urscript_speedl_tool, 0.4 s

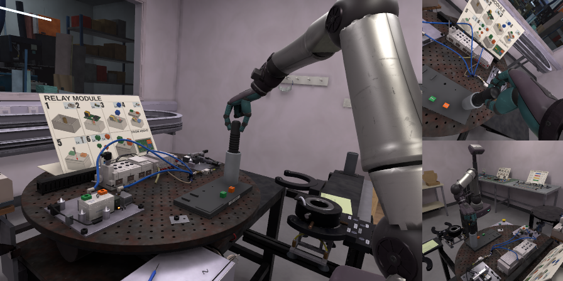R 96 125 838, 0 100 0, -84 0 55, 25, tips 15 28 124, 23 68 125, 5 68 125, -10 41 58, -21 40 52. Base. Camera 1237, 2 21 98, 100 -9 0

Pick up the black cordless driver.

speedl(in_tool([-0.001, 0.002, -0.096, 0.00, 0.00, 0.00]), a=5)
rq_move(228)
set_thumb([0.000, 0.003, -0.002])
set_index([0.000, 0.000, 0.000])
set_middle([0.000, 0.000, 0.000])
set_ring([0.000, 0.002, -0.004])
set_little([-0.001, 0.003, -0.003])
set_base([0.000, 0.000, 0.000])
